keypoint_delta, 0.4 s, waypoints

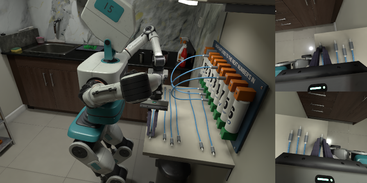R 87 566 621, -7 91 -42, -99 0 16, 13. L 159 566 1103, 5 91 42, 99 0 -12, 13. Base. Camera 582, 2 48 88, 100 -4 0

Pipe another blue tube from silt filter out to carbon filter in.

R500435504551495512577502496 L480390476539495475569500483 B500500500
